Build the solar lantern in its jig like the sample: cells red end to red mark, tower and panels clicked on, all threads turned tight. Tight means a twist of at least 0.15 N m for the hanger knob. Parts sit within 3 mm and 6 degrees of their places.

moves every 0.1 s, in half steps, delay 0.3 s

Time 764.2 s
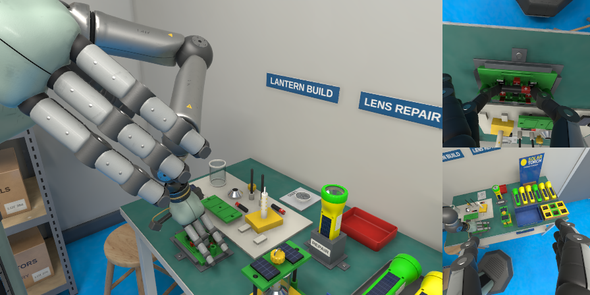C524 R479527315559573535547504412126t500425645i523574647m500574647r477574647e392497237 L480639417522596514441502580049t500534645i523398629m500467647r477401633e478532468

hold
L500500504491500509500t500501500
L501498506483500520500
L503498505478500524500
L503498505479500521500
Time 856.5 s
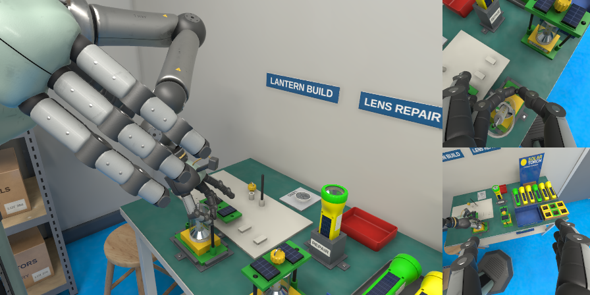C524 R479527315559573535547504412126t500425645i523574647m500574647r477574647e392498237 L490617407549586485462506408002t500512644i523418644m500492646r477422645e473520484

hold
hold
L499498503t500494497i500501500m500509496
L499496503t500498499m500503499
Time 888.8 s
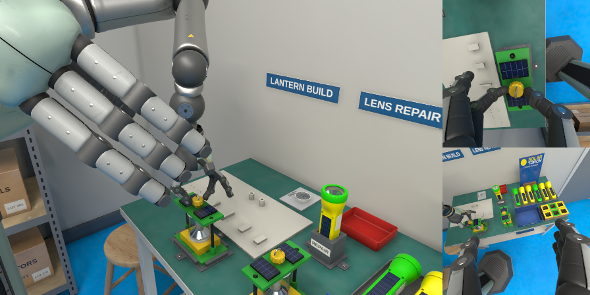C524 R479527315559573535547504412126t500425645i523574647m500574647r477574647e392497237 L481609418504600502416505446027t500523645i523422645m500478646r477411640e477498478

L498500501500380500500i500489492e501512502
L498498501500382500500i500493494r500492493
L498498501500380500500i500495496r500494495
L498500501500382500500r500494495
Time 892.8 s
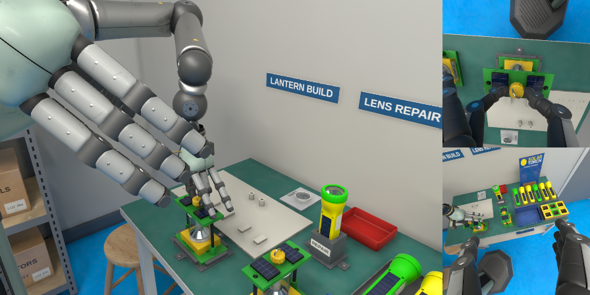C524 R479527315559573535547504412126t500425645i523574647m500574647r477574647e392497237 L481610418502600496460505592020t500521644i523402633m500482646r477401632e472511488

L497498499500620500500r500507505e509488487
L497498499498620501500
L497498499498620501500i500504502r500504503e511482481
L498498501500618500500i500504503
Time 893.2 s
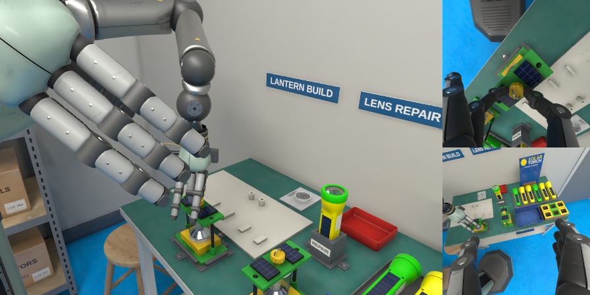C524 R479527315559573535547504412126t500425645i523574647m500574647r477574647e392497237 L481610418498600496546504589020t500520644i523409639m500482646r477408638e473508486

L497498499499618498500i500505503r500501500
L497498499500620500500e513484476
L497498499500620500500i500500499r500498499
L498500501500618500500i500500499
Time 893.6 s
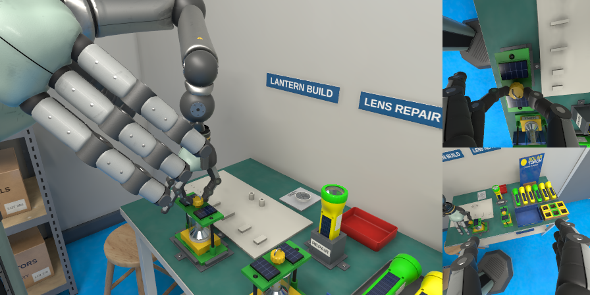C524 R479527315559573535547504412126t500425645i523574647m500574647r477574647e392497237 L481610418496600499598505520020t500520644i523413641m500482646r477413641e475505482

L498498501498620501500i500502501e508480480
L496498502498618501500i500505503
L496498502500620500500
L496498502500618500500
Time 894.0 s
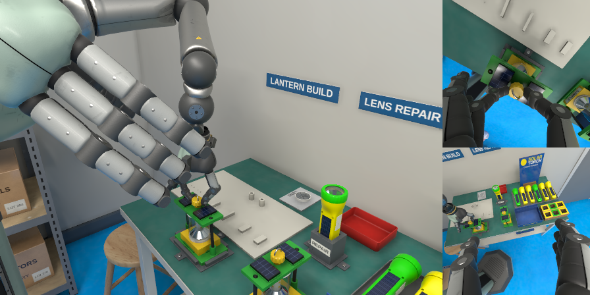C524 R479527315559573535547504412126t500425645i523574647m500574647r477574647e392497237 L481610418497600503577505437020t500520644i523416642m500482646r477414642e477501478

L496498502500618500500e501500502
L496498502498620501500
L496498502498618501500
L497498504500618500500
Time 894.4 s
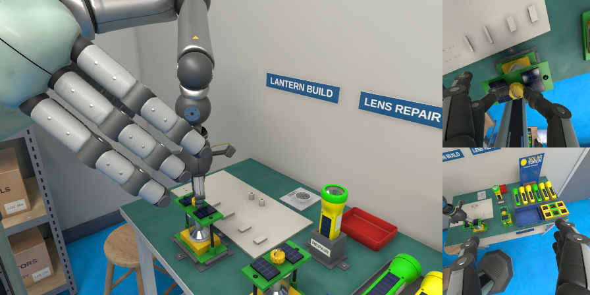C524 R479527315559573535547504412126t500425645i523574647m500574647r477574647e392496237 L481610418500600505499505400020t500520644i523420645m500482646r477413641e478499476

L497498504499614498500
L496498502498598501500
L498498501498574501500e496488502
L499498503500540500500
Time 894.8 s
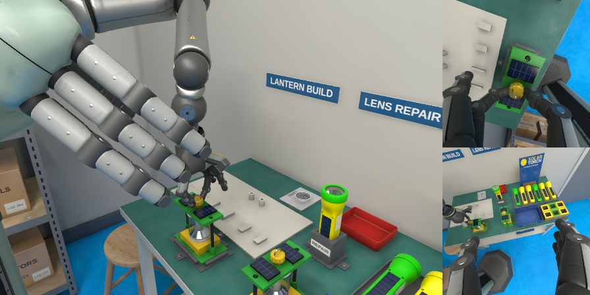C524 R479527315559573535547504412126t500425645i523574647m500574647r477574647e392496237 L481610418504600503422505437020t500520644i523420645m500482646r477412641e477497477

hold
L498498501500502500500
hold
hold
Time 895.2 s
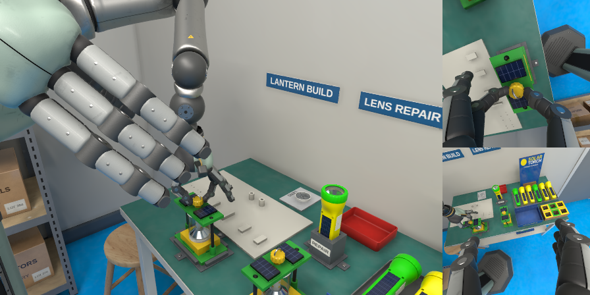C524 R479527315559573535547504412126t500425645i523574647m500574647r477574647e392497237 L481610418505600501403505478020t500520644i523420645m500482646r477412641e477496477

L497498504500496500500t500481492m500529486r500499499
L496496502500492500500t500493498m500510497r500499500
L498496501500490500500t500501500m500500501
L498496501500488500500m500499500r500499499
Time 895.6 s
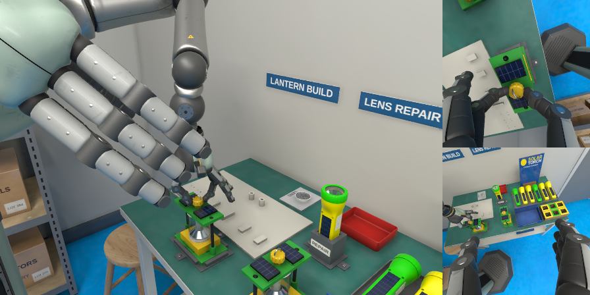C524 R479527315559573535547504412126t500425645i523574647m500574647r477574647e392497237 L481610418505600501403505478020t500520644i523420645m500482646r477412641e477496477

L498496501500482500500
L498496501500474500500t500500499m500500499
L498496501500452500500t500503499m500498499
L498498501500428500500t500505499m500497499
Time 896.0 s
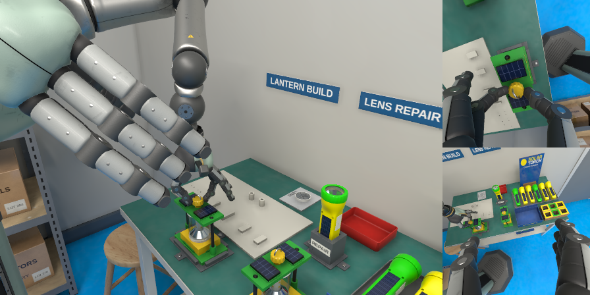C524 R479527315559573535547504412126t500425645i523574647m500574647r477574647e392497237 L481610418505600502405505470025t500522645i523420645m500479647r477413641e477496477

L498498501500406500500m500497499
L498500501500392500500t500502500i500496498m500497500r500497498e504510494
L498498501502382499500t500501501i500488493r500491494
L498498501502380499500i500483489m500499501r500489492
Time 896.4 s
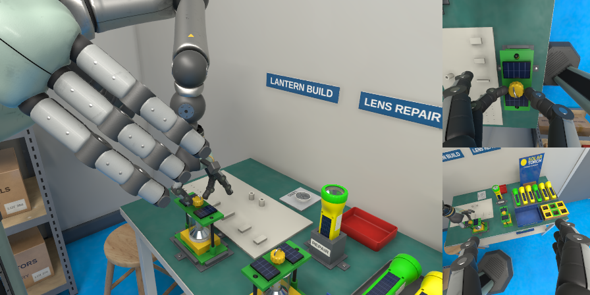C524 R479527315559573535547504412126t500425645i523574647m500574647r477574647e392497237 L481609418503600503426505433030t500525644i523420645m500477646r477413641e477498477

L498500501500380500500t500501501i500485489r500490492
L499500503499382498500i500489492e496514511
L499498503502380499500i500492494
L498498501500382500500i500495496r500497498
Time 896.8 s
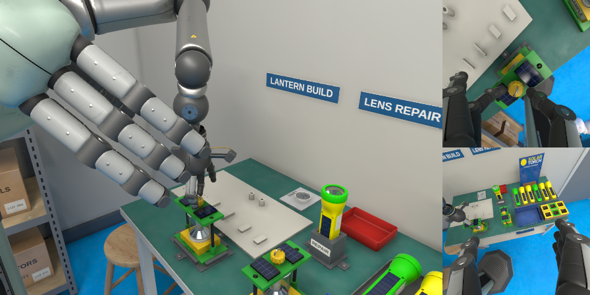C524 R479527315559573535547504412126t500425645i523574647m500574647r477574647e392497237 L481609418500600505503505400034t500527644i523408638m500475646r477404635e477501477

L498500501500382500500
L498500501500380500500i500499499r500496497e492516515
L498498501500382500500i500498498r500496496
L498498501500380500500
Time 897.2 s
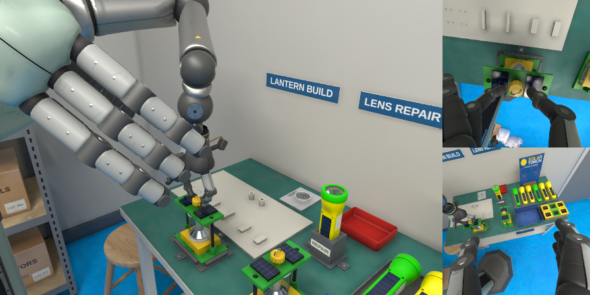C524 R479527315559573535547504412126t500425645i523574647m500574647r477574647e392496237 L481609418496600502580504440034t500527645i523399630m500475647r477402634e476505481

Re503500501 L497500504500380500500r500497497e490512516
L498500501500382500500i500497497r500498498
L498498501500382500500
L498498501500380500500
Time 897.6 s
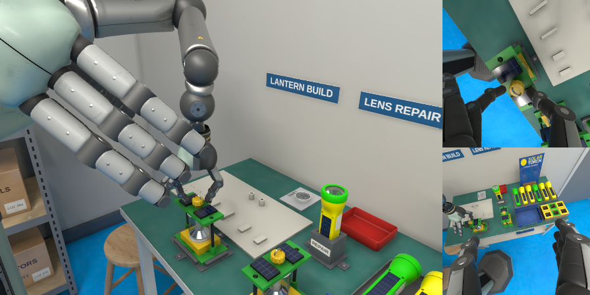C524 R479527315559573535547504412126t500425645i523574647m500574647r477574647e392496237 L481609418496600498597505525034t500527645i523399631m500475647r477401633e474508485

L499498503500382500500e495510507
L498498501500380500500r500497498
L496500502501380502500r500495496
L496500502501380502500r500496496e499510503
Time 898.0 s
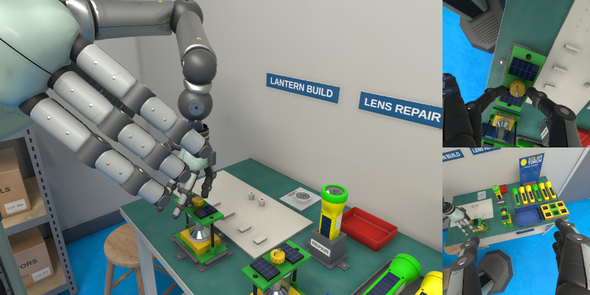C524 R479527315559573535547504412126t500425645i523574647m500574647r477574647e392496237 L481609418499600495542505590034t500527645i523399631m500475647r477402633e471511488

L498498501500380500500r500497497
L498498501502382499500r500498498e511486486
L496500502502382499500r500497498
L498498501500386500500e508494489
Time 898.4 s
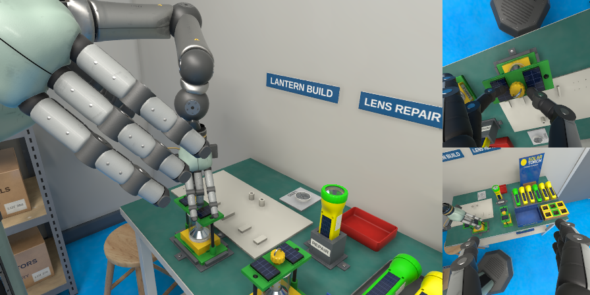C524 R479527315559573535547504412126t500425645i523574647m500574647r477574647e392496237 L481609418502600496456505590034t500527645i523399631m500475647r477400631e471513488

L496500502500420500500r500497497
L498498501500460500500
Lr500499499
hold
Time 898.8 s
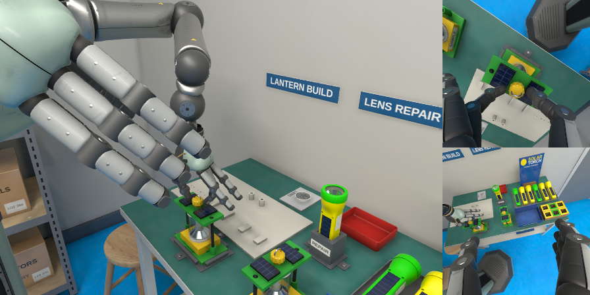C524 R479527315559573535547504412126t500425645i523574647m500574647r477574647e392497237 L481609418505600499404505527034t500527645i523399631m500475647r477399630e473511486

L498500501500500500500
hold
Lt500499500i500498498m500502500
L498500501500504500500t500495500m500505500
L498500501499510498500m500505500
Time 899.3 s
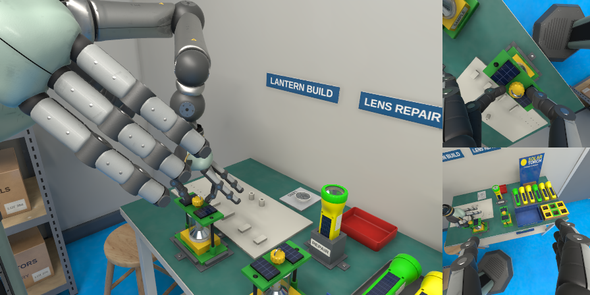C524 R479527315559573535547504412126t500425645i523574647m500574647r477574647e392497237 L481609418505600499402505517034t500527645i523399631m500475647r477397629e473511485

L496500502499514498500t500495500m500505500
L497502504500518500500t500495500m500505500
L499502503500532500500t500495500m500505500
L498500501500552500500t500496499m500508498r500501501
L498500501500580500500t500486495i500501500m500522491r500505504
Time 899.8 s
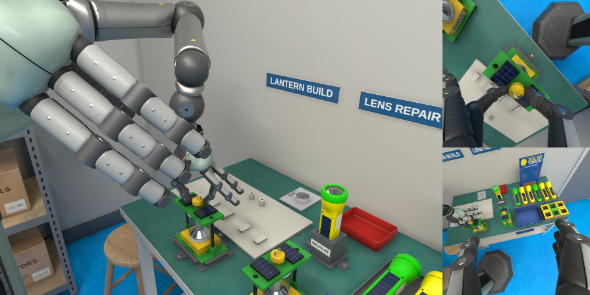C524 R479527315559573535547504412126t500425645i523574647m500574647r477574647e392497237 L481610418505600499403505525025t500523645i523400632m500480647r477397629e473512486

L499500503500606500500t500477489i500503503m500534481r500506505e496488506
L499500503500618500500t500475488i500506505m500537479r500506505
L500498500500618500500t500474488i500505504m500537479r500506505
L500498500498620501500i500506504r500506505e502488499
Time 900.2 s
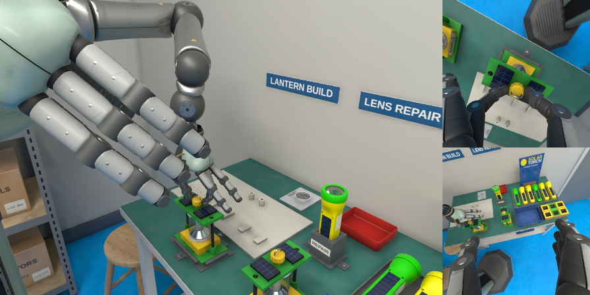C524 R479527315559573535547504412126t500425645i523574647m500574647r477574647e392497237 L481610418504600497426505567021t500521645i523402633m500482647r477400631e472511487

L500498500498618501500i500505503r500507505
L500498500499618498500i500503502r500507504
L499498498499620498500i500505503r500506504e510484484
L497498499500620500500i500506503r500507504
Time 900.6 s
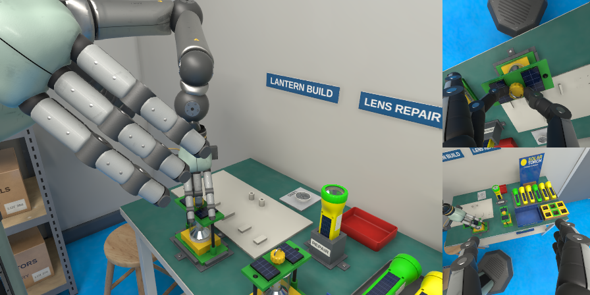C524 R479527315559573535547504412126t500425645i523574647m500574647r477574647e392496237 L481610418500600495504505600020t500520644i523409638m500482646r477406637e472508487

L497500499500618500500i500505503r500507504
L497498499500620500500i500504502r500504502e513484476
L497498499500618500500i500504502r500503502
L497498499498618501500r500503501
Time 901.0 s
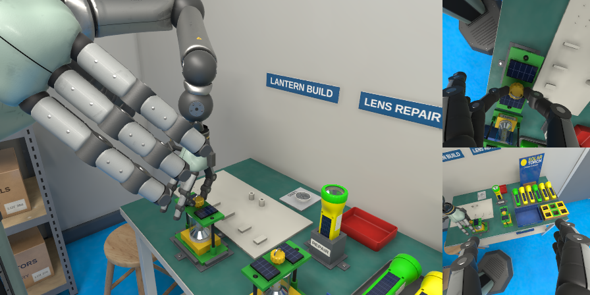C524 R479527315559573535547504412126t500425645i523574647m500574647r477574647e392496237 L481610418496600497581505559020t500520644i523415642m500482646r477415642e474505484

L498500501498620501500e510482479
L498500501500620500500i500503501r500501500
L497498499500620500500r500502501
L496498500500618500500e508482480
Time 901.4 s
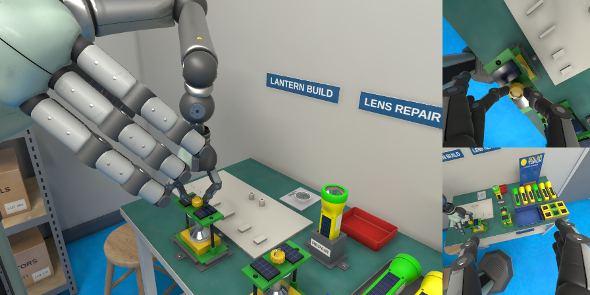C524 R479527315559573535547504412126t500425645i523574647m500574647r477574647e392496237 L481610418495600501597505475020t500520644i523419644m500482646r477419644e476502480

L496500502500620500500
L496500502500618500500e503504496
L496498502498620501500
L497500504498618501500
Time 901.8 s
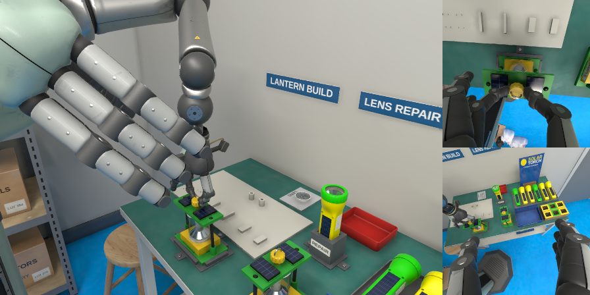C524 R479527315559573535547504412126t500425645i523574647m500574647r477574647e392496237 L481610418498600504541505409020t500520644i523421645m500482646r477421645e478498475

L497500504500618500500e497504508
L496498502500620500500
L496498502498614501500
L497498504498596501500
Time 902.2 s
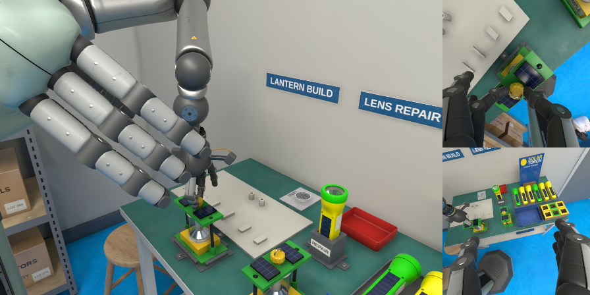C524 R479527315559573535547504412126t500425645i523574647m500574647r477574647e392496237 L481610418502600504455505411020t500520644i523421645m500482646r477422645e477499476

L497498504500570500500
L497498504500540500500
hold
hold
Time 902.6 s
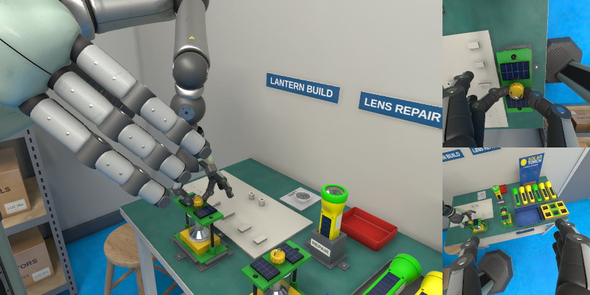C524 R479527315559573535547504412126t500425645i523574647m500574647r477574647e392496237 L481610418504600502406505466020t500520644i523421645m500482646r477422645e476498478

hold
L498498501500496500500t500487495m500521492
L498498501500492500500t500499500m500501500
L499498503500490500500t500501500m500499500
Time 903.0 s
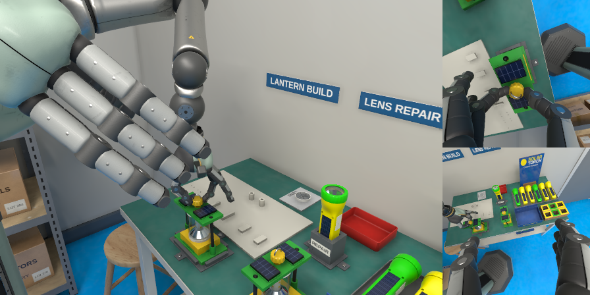C524 R479527315559573535547504412126t500425645i523574647m500574647r477574647e392496237 L481610418505600501403505477020t500520644i523421645m500482646r477422645e476498478

L497496504500490500500
L497496504500484500500t500501499m500500499
L498494501499472498500
L498496501499452498500t500505500i500498499m500496500r500498499
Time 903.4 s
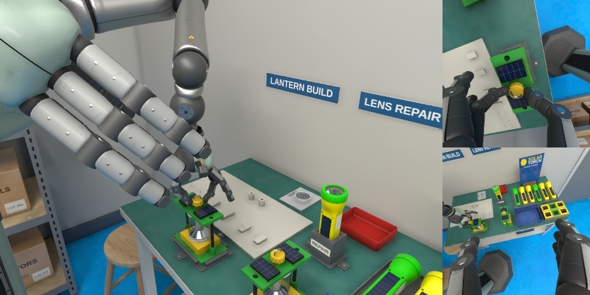C524 R479527315559573535547504412126t500425645i523574647m500574647r477574647e392496237 L481610418504600502404505472024t500522645i523421645m500480647r477422645e476498478

L498498501500430500500t500506500i500488494m500495500r500487493
L498498501500406500500i500483490m500495500r500486492
L499498498500390500500t500502501i500484490m500498500r500486492e504510496
L497498499500382500500i500488491r500488491
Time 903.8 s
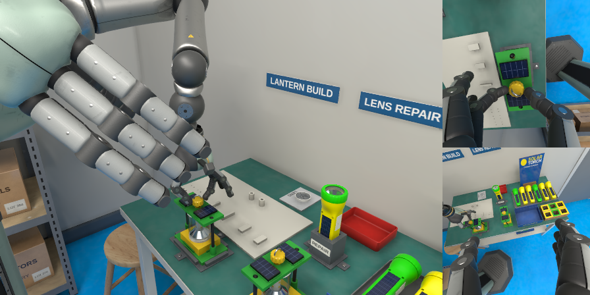C524 R479527315559573535547504412126t500425645i523574647m500574647r477574647e392496237 L481609418504600502416505446029t500524644i523421644m500478647r477421645e476499478

L498500501500380500500i500491493r500489492
L499500503500380500500r500495496e499512503
L500498500500382500500
L498498501500380500500i500499499r500496496
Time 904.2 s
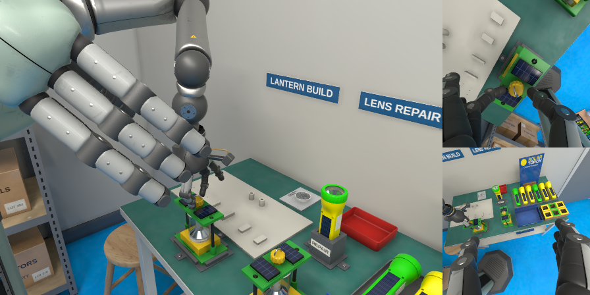C524 R479527315559573535547504412126t500425645i523574647m500574647r477574647e392496237 L481609418501600504482504402035t500528645i523402633m500474647r477404635e477502478

L496500502502382499500
L498500501500382500500r500497497e494512510
L498498501500382500500i500499499
L499498503500382500500
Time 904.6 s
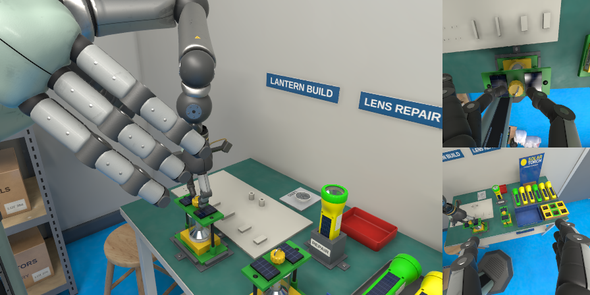C524 R479527315559573535547504412126t500425645i523574647m500574647r477574647e392496237 L481609418497600503565504424035t500527645i523398630m500474647r477400632e476505480

L498498501500382500500
L498500501500382500500e492514515
L499500503500382500500r500496496
L499498503500382500500
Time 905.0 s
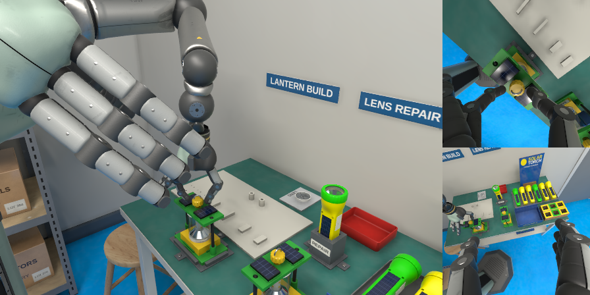C524 R479527315559573535547504412126t500425645i523574647m500574647r477574647e392497237 L481609418496600499600504503035t500527645i523397629m500474647r477401632e474509484

L498498501500380500500e492514511
L498500501500382500500
L498500501500382500500e496506506
L496500502500382500500
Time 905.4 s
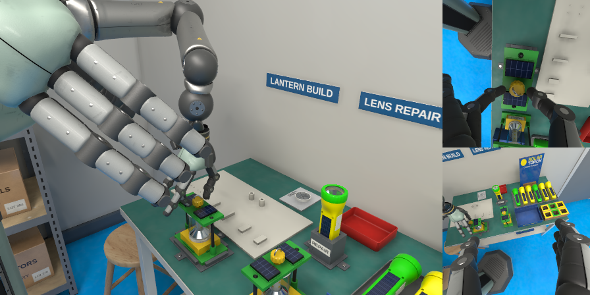C524 R479527315559573535547504412126t500425645i523574647m500574647r477574647e392496237 L481609418498600496561505579035t500527645i523397629m500474647r477401632e472511487

L498496501500380500500e502494499
L498496501500380500500e505488493
L496498502500380500500
L496500500500382500500e506508490
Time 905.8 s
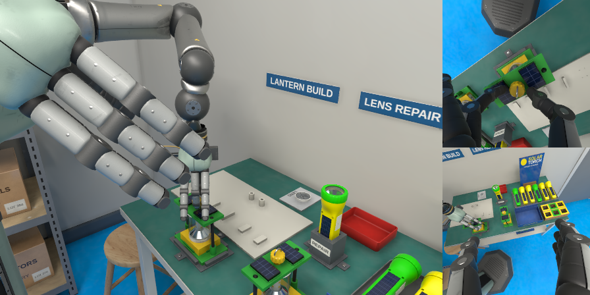C524 R479527315559573535547504412126t500425645i523574647m500574647r477574647e392497237 L481609418502600495477505597035t500527645i523397629m500474647r477401632e471512488

L496500500500388500500e510498484
L498500501500422500500e511480486
L499498503500460500500
L499498503500484500500
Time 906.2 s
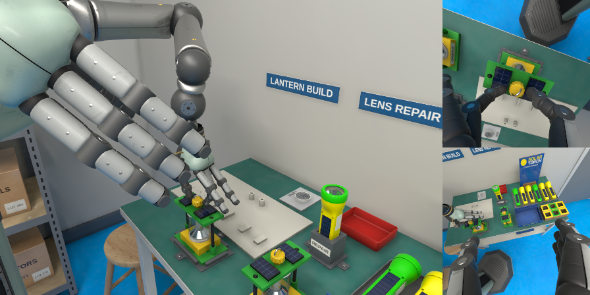C524 R479527315559573535547504412126t500425645i523574647m500574647r477574647e392496237 L481609418505600498410505543035t500527645i523397629m500474647r477401632e472512486

hold
hold
L498498501500500500500
hold
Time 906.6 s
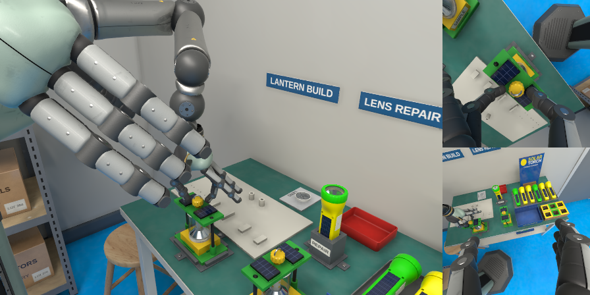C524 R479527315559573535547504412126t500425645i523574647m500574647r477574647e392496237 L481609418505600499401505516035t500527645i523397629m500474647r477401632e473510485

Lt500497500m500502500r500497497
L498500501500504500500t500494500m500505500
L498502501500508500500
L498504501500514500500t500494500m500505500
L498504501500520500500t500494500m500505500
L498502501499534498500t500499500m500505500
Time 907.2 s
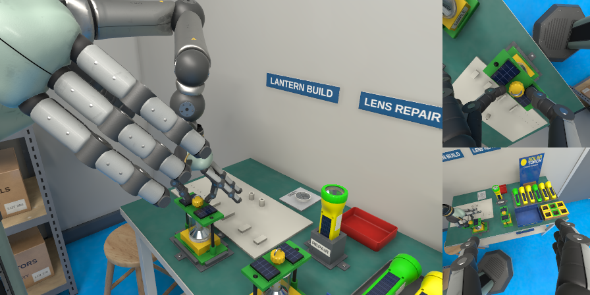C524 R479527315559573535547504412126t500425645i523574647m500574647r477574647e392496237 L481609418505600499402505518029t500524645i523397629m500477647r477401633e473510485

L498500501499552498500t500494498i500501501m500507498
L499500503500580500500t500485494i500505504m500522491r500499499e498490505
L499500503500604500500t500475489i500506505m500534482r500502502
L500500500500618500500t500473487i500506505m500537479r500505504
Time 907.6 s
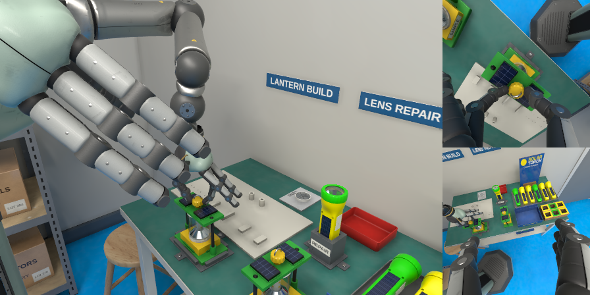C524 R479527315559573535547504412126t500425645i523574647m500574647r477574647e392496237 L481610418505600498408505538024t500522646i523397629m500480647r477401633e473510486

L498500501500620500500t500473487i500506505m500537479r500506504e500490500
L498500501498618501500i500506505r500506504
L500498500498618501500t500474488i500507505r500505504e504484494
L500498500500620500500i500507504r500507504
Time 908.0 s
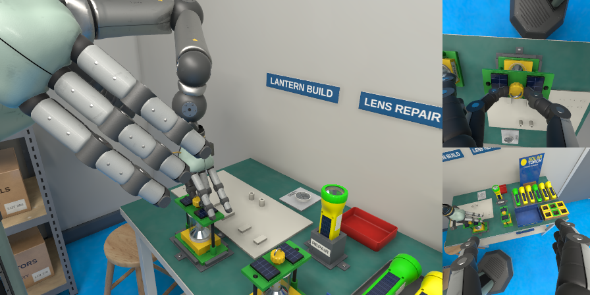C524 R479527315559573535547504412126t500425645i523574647m500574647r477574647e392497237 L481610418502600496461505592020t500520645i523403634m500482646r477405636e472508487

L499500498499620498500i500506504
L497500499500620500500i500507504r500504502e511488481
L497498499500620500500i500507504r500504502
L497500499500618500500i500505502r500505502e514480473
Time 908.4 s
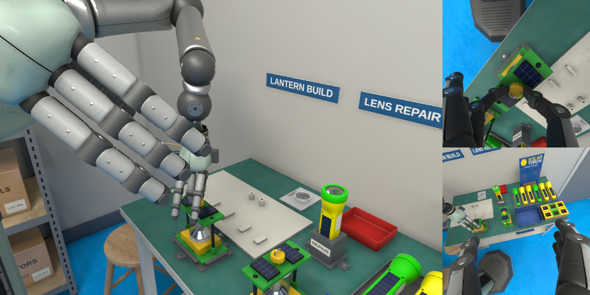C524 R479527315559573535547504412126t500425645i523574647m500574647r477574647e392496237 L481610418498600496547505588020t500520645i523411640m500482646r477413641e473505485

L497500499498618501500i500504502
L497500499498618501500i500503501r500504502
L496500500500622500500i500504502r500503501e513482471
L496500500500620500500
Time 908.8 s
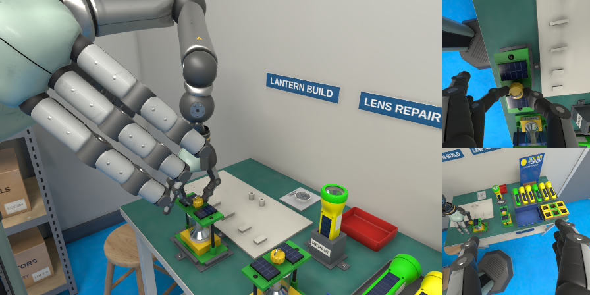C524 R479527315559573535547504412126t500425645i523574647m500574647r477574647e392496237 L481610418496600499598504520020t500520644i523418643m500482646r477419644e475501481

L496500500500620500500e507498488
L496500502500618500500
L496500502500618500500
L496500502498618501500e501504497
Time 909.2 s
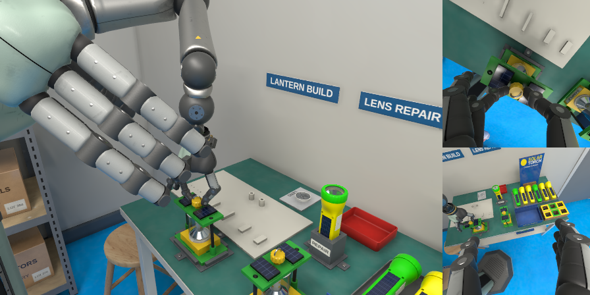C524 R479527315559573535547504412126t500425645i523574647m500574647r477574647e392496237 L481610418497600503577505436020t500520644i523422645m500482646r477423645e477498476

L495500503498618501500e497514508
L496500504500618500500
L496500504500620500500
L496498502500618500500
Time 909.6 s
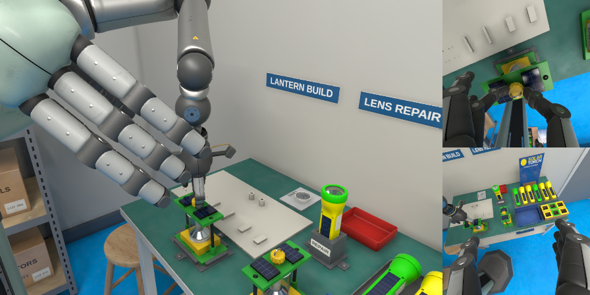C524 R479527315559573535547504412126t500425645i523574647m500574647r477574647e392497237 L481610418500600504499504400020t500520644i523422645m500482646r477423645e478499476

L497498504500614500500e497486504
L497500504500596500500
L497500504498572501500
L499498503498540501500
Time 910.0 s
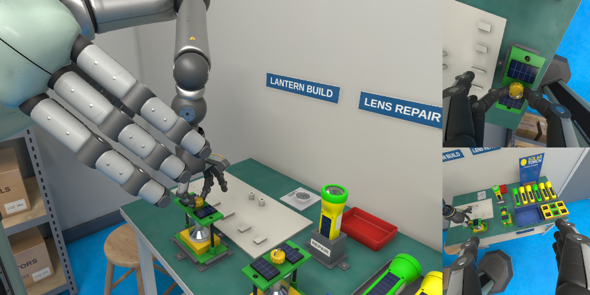C524 R479527315559573535547504412126t500425645i523574647m500574647r477574647e392496237 L481610418504600503422505438020t500520644i523422645m500482646r477423645e477497476

hold
L499498503500502500500
hold
hold
